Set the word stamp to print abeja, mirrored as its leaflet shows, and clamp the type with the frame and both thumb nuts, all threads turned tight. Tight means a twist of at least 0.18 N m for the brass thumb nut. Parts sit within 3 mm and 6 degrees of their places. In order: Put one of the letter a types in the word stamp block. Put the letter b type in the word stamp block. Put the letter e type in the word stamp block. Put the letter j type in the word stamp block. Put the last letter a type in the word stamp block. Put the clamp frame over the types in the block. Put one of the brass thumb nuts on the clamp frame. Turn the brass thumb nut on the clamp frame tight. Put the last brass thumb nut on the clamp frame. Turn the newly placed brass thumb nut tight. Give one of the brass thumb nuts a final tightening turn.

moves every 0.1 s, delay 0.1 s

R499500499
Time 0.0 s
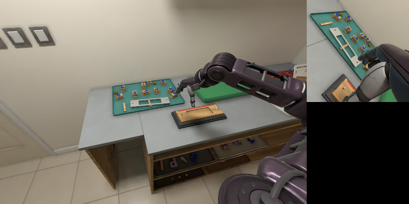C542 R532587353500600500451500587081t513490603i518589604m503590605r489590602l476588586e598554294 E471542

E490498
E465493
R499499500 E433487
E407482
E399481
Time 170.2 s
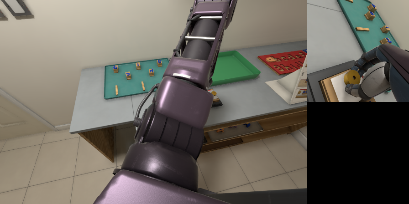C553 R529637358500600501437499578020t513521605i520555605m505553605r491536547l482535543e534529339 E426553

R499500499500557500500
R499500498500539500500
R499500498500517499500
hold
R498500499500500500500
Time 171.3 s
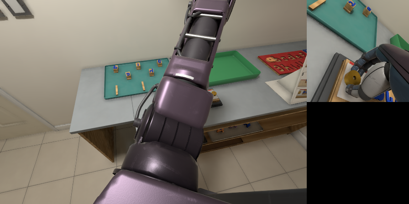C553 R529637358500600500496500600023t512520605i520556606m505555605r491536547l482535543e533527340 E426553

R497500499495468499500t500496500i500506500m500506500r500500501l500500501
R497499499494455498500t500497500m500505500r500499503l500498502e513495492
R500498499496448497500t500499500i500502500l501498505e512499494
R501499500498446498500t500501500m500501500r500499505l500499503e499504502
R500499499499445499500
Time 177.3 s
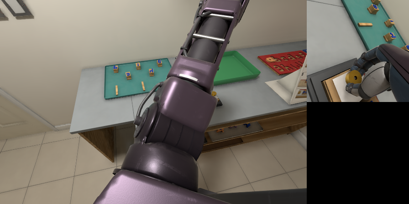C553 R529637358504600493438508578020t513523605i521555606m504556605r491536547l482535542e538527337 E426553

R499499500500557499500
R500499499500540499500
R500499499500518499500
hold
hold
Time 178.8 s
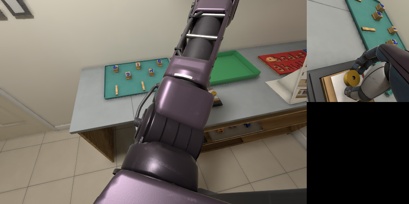C553 R529637358506600497418506557032t513517605i520562606m505561605r491534551l482533547e534527339 E426553

R499500497499438500500r500500502
R500500497500438499500
R500500498500438500500r500500502l501500501
R499499499500438500500
R499500499500438499500r500500501
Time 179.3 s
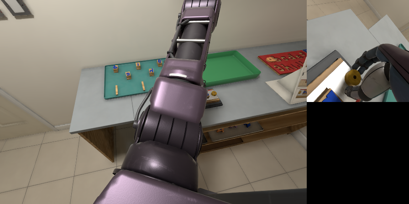C553 R529637358506600504412507453031t513518605i520561606m505561605r491534555l482534549e528533343 E426553

R499500499500438499500l500499501
R500500499500438499500
R500499499500439500500
R499499499500439500500
R499499499500438500500
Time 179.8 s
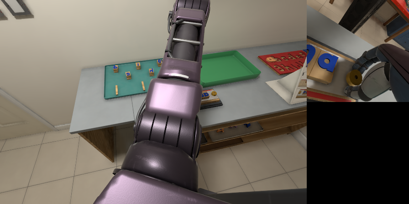C553 R529637358500600507501507400031t513518605i520561606m505561605r491534555l482533550e522534345 E426553

R499499500500438499500
R499499500500438499500
R499499499500438500500
R499499499500438500500e477488499
R499499499501443500500
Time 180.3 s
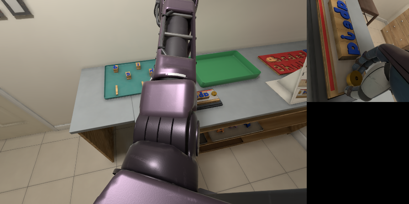C553 R529637358494600504584507446031t513518605i520561606m505561605r491534555l482533550e514529345 E426553

R499499499501448500500e477494499
R499499498500453500500e491497499
R499499498499452500500e519498498
R500500499500450500500e536500497
R499501500501461501500
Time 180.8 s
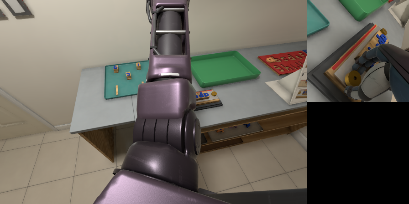C553 R529637358494600496590507543031t513518605i520561606m505561605r491534555l482533550e509525344 E426553

R498500500501480501500
hold
hold
hold
hold
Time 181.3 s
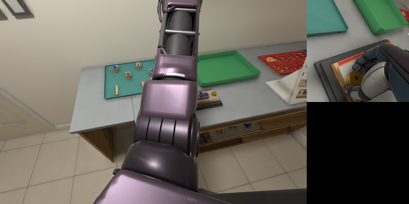C553 R529637358494600495575508565031t513518605i520561606m505561605r491534555l482533550e516525343 E426553

R500500499
R501500499
hold
R500499500
hold
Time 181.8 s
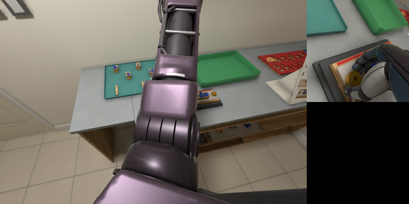C553 R529637358494600495576508565031t513518605i520561606m505561605r491534555l482533550e516525343 E426553

hold
Rt500502500i500498500m500499500
R499500499500501499500t500505500i500494500m500496500
R499500498t500505500m500496500
R500500498500502500500t500505500i500494500m500496500
R500500499500504500500t500499500
R500500499500511500500t500507498i499496499m500497499l501500499
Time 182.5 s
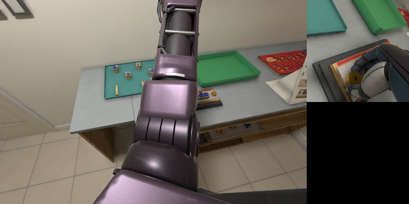C553 R529637358495600495577507564023t513521605i520556606m505558605r491534555l482533550e515525343 E426553

R499500499500521500500t501514496i499493498m500495498r500500498l501500498
R500500499500535500500t502520494i498491497m500493497
R500500499500548499500r500500498l501500498
R500499499500556499500t503519494i498490497m500493498r500500498l501500498e502506502
R500499499500560500500i499491497r500500498
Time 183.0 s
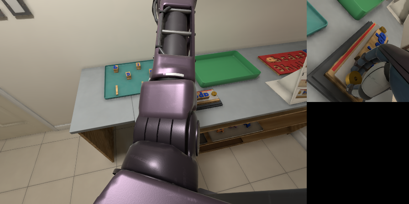C553 R529637358494600499597506522021t512522604i520554605m505556604r491534553l482533548e512526344 E426553

R500500499500561501500r500500498l500500498
R500500499500561501500
R499499498500561500500t505519494m499492497r500500498l500500498
R499499499500561500500
R499500499500562500500t505518495r500501498l500501498
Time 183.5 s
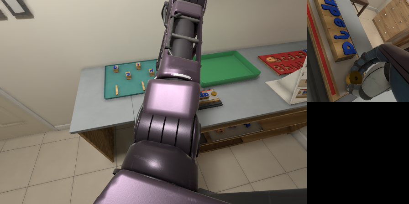C553 R529637358496600506566507425020t511523604i521555605m505557605r492534551l482533545e519531345 E426553

R499500499500562501500
R499499499500562501500
R499499499500561500500i498489497r500501498l500501499
R499499500500561500500
R499499500500562500500
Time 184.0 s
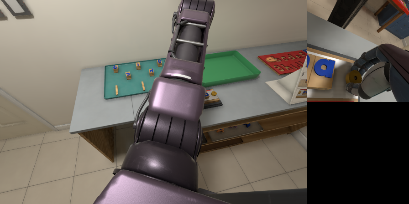C553 R529637357502600506465507407020t513523604i521555605m505557605r492535548l482534543e526535344 E426553

R499499500500562500500
R499500500500562500500
R499499500501561500500t501517494r500501499l500501500
R500499500501561500500
R500499500500561500500
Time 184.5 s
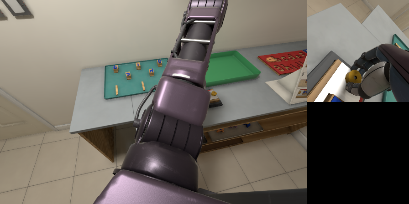C553 R529637358507600501401507488020t514523604i521556606m505556605r492536547l482535543e532532341 E426553

R499499501500559500500
R499499501500555500500e525491483
R499499500500551500500e507494494
R499499500499549500500e480496509
R499499500500553499500
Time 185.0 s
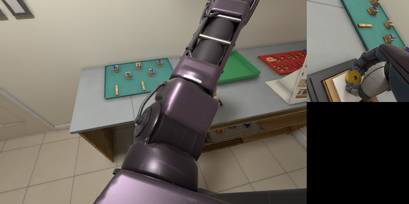C553 R529637358504600495431506572020t514523604i521555606m504556605r492536547l481535543e541526335 E426553

R500499500500553499500
R501499499500535499500
R501499499500514500500
hold
R500499499
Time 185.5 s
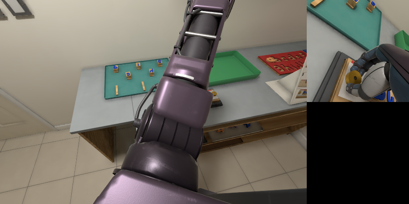C553 R529637357500600493499507600020t513523604i521555606m504556605r492536547l481535543e532526339 E426553

Rt501517495m501494498
Rt501508498i499495499m500497499
R500499500500498500500t500499500i500501500m499500500
R500499500501493500500t500498500i500502500m499502500
R500499499501487500500t500496500i500504500m500504500
R499499499501473500500t500497500i500504500m500505500
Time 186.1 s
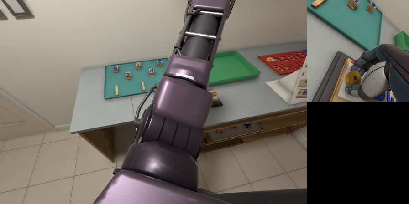C553 R529637358500600493495507600024t513520604i521556606m504557605r492536547l481535543e532526339 E426553

R498499500502457500500m500502500
R499499500502445500500t500499500i499503500m501500500r500499503l501498502
R500500499501442500500m501500500l500499502
R500500498500440500500r500498506l500498505e493510507
R499500498499439500500i500500499r500500504l500500503
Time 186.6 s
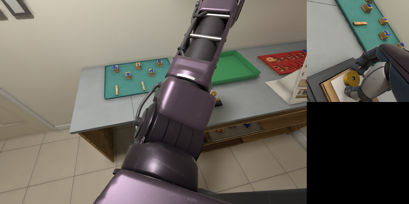C553 R529637358504600498429504570030t513518604i521561606m505560605r492535549l482534544e537527337 E426553

R498500498499438499500r500500503l500500502
R499500498499437500500r500500502l501500501
R500500498499437500500l500500501
R500500498500438500500l500500501
R499500499500438500500i499500500r500500501l500500501
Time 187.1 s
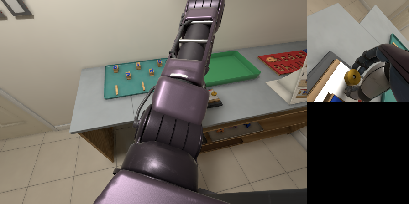C553 R529637358504600502405505469031t513518604i520561605m505560605r492535554l482533548e530534343 E426553

R499500499500438499500l500500501
R499499499500438499500
R499499499500438500500r500499501
R499499499500439500500l501499501
R499500499500438500500
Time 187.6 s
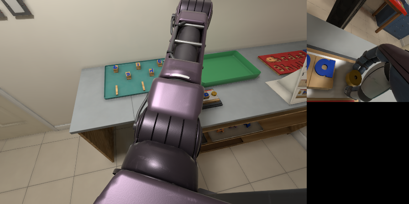C553 R529637358501600505484505401031t513518604i520561605m505561605r492534555l482533549e524536345 E426553

R499499499500437500500
R499499499501437500500
R499499500501438500500
R499499499500439499500
R499499499500441499500
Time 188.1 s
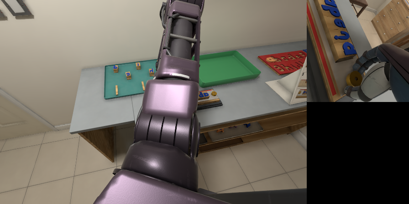C553 R529637358495600503581505441031t513518604i519561605m505561605r492534556l482532550e516530345 E426553

R499499499500444500500e480491499
R499499498500447500500
R499500498500449500500e511497498
R499500499500449500500e529500497
R498500499501461501500
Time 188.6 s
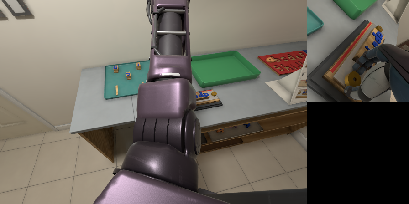C553 R530637358496600498596504526031t513518604i519561605m505561605r492534556l482532550e510526344 E426553

R499500499501480501500
hold
hold
R499499500
Rt499505500i500496500m500496500
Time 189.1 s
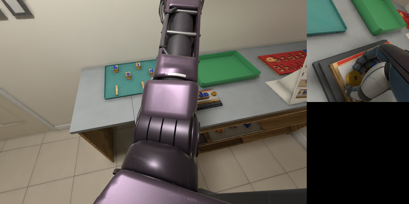C553 R529637357496600497576505565031t513518604i520561605m505560605r492534556l482532550e517526344 E426553

hold
R500500499500501500500i500496500m500496500
R500500499500502500500t500499500i500496500m500501500
R499500499500505500500
R499500499500512499500t500501500i500501500m501500500
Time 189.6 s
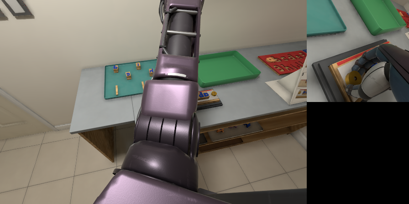C553 R529637358496600497577505564024t512520605i520557605m505558605r492534556l482532550e517526344 E426553

R500500499500522499500t501508498i500498499m500496499r500500499
R500500499500538500500t501511498i500497499m500495499r500500497l500500498
R500499500500551500500
R500499500500559500500t502511497i499496499m500496499l501500498
R500499500500561500500t503513496i499495499m500495498r500500498l501501498
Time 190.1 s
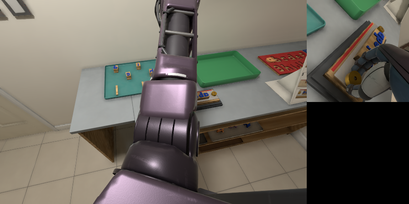C553 R529637358495600499598505519022t511522604i520556605m505557605r492534553l482533548e514527344 E426553

R500499500500561500500t503515496i499494499m500494498r500500498
R500499499500562500500t504516495i499493498m500493497r500500498l500500498
R500499499500563500500t504517495r500500498l500500498
R500499499500562500500m499492497r500500498
R500499499500561500500r500500498l500500498
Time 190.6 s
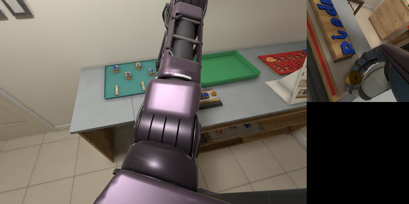C553 R529637358497600504563505422021t512523604i520556605m506557605r492533551l483533546e520532345 E426553

R500499499500561500500
R500499499500562500500
R500499499500562500500i499492498r499501499l500501499
R500499499500562500500
R500499500500562500500
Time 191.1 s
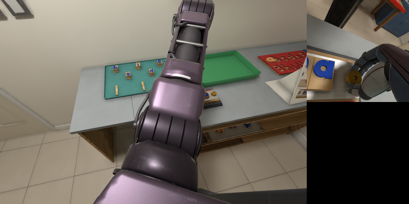C553 R529637357502600504461505408020t513523604i520556605m505556605r492534548l482533544e526536344 E426553

R499499500500561500500
R499499500501562500500t502515496r500501499l500501500e517490491
R499499500501561500500
R499499500500562500500
R500499500500561500500
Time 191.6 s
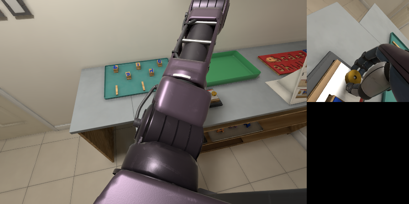C553 R529637358505600501400505492020t514523604i520556605m505556604r491535547l482535543e533532341 E426553

R499499500501561500500
R499499500500556500500t500516495m501494498r500501499
R498498499499552501500e499494498
R498499500499553500500e473496513
R499499500500557499500
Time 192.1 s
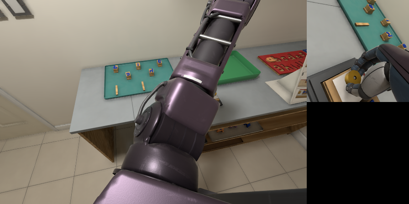C553 R529637358502600496441505581021t512523604i520556605m505556605r492536547l482535543e541527335 E426553

R500499499501547499500
R500499499501525499500
hold
hold
R500499500500500500500
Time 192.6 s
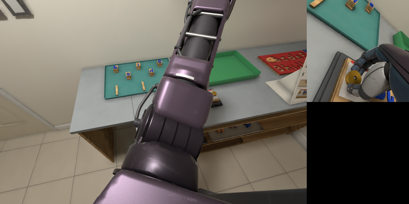C553 R529637357500600495499505600021t511523604i521556605m506557605r492536547l482535543e532526339 E426553

hold
hold
R500499500500499500500t502512497i498494498m500495498
R500499500500497500500t501504499i499498499m500498499
R499499499501491500500t500499500i500501500m500501500
R499499499501483500500t499497500i500503500m500503500
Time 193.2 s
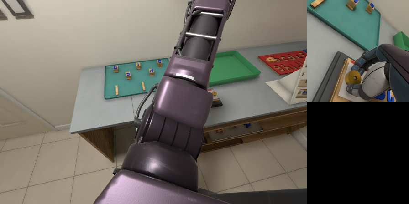C553 R529637357500600495497505600021t512522604i520556605m506556605r492536547l482535543e533526339 E426553

R499499500501468500500t499497500i500504500m500504500
R499498500501453500500
R499499499501445500500i500501500m500501500
R500500499500444500500
R500500498499443500500
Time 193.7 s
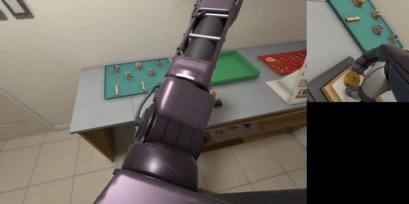C553 R529637358502600497448503585029t512519604i520560605m506560605r492536547l482535543e536527338 E426553

R499500498499443499500t500499500r500499502l500499502
R499500498500443500500i500501500m500501500r500499503l501498503
R499500498500444500500t501499500r500499506
R499500498499443500500r500499505l500499504
R499500499499444499500r500500502
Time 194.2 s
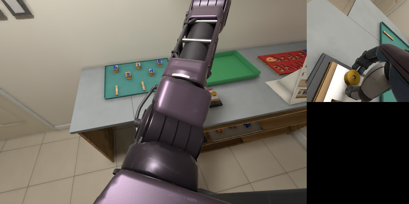C553 R529637358504600501400504492030t512518604i520561605m506561605r492535550l482533546e532532341 E426553

R499500499500444499500r500500502l500500503
R499500499500443500500
R500499499500443500500r500500502
R500499499500443500500
R499500499500444499500
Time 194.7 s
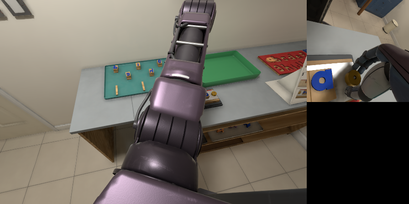C553 R529637358501600504454504412031t513518604i520561605m506561605r492534554l482533549e526536344 E426553

R499500499500444499500r500499501
R499499499500444500500
R499499499500444500500
R499499499501443500500
R499499499501447500500
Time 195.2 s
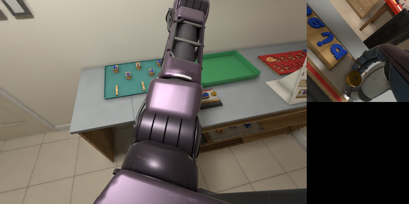C553 R529637358498600503549504413031t513518604i520561605m506561605r492533555l482533550e521534345 E426553

R498499499500465500500
hold
hold
hold
hold
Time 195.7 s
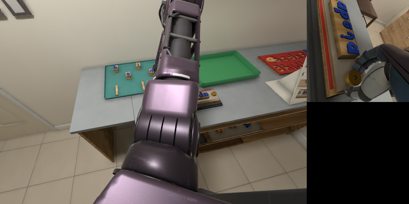C553 R529637358496600502585504448031t513518604i520561605m506561605r492533555l482533550e517530345 E426553

hold
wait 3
R500500499t500505500i500496500m500496500
R500500499501501500500
R500500499501502499500m500496500
R500500499500504499500t500504500i500496500m500501500
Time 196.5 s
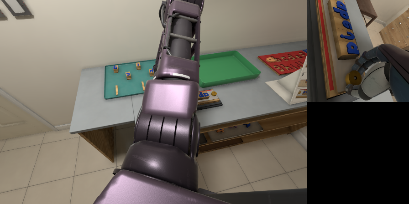C553 R529637358496600502584504446025t513521604i520558605m506559605r492533555l482533550e517530345 E426553

R499500499500511500500t500499500
R499500499500521500500t500501500i499501500m499500500
R500500499500538500500t501508498i499498499m499496499r500500499
R500500499500553500500t501514496i499495498m499493498r500500497l501500498
R500500499500560500500t502515496i499494499m500493498
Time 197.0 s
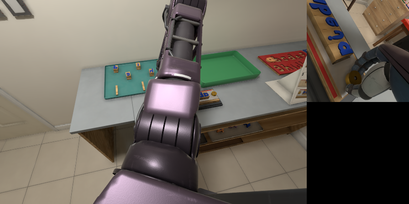C553 R529637358498600503564504423024t512522605i520557605m505558605r492533555l482533550e519533345 E426553

R500499499500561500500t503515496i499493499m500493498
R499499498500562500500t503516495i499493498m500492498r500500498l500500498
R499499498500562500500r500500498
R499499499500562500500t503517495i499492498r500500498l500500498
R500499499500562500500m500492497r500500498l500501498
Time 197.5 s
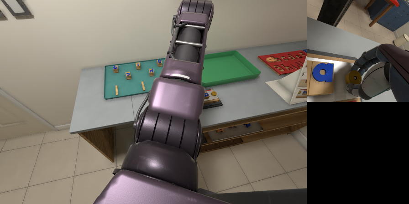C553 R529637357502600503453504412020t512523604i520556605m505557605r492533551l482533546e525537345 E426553

R499499499501563500500
R499499499501562500500i498492498r500501498l500501498
R499499499500562500500
R499499500500562500500
R499499500500562500500
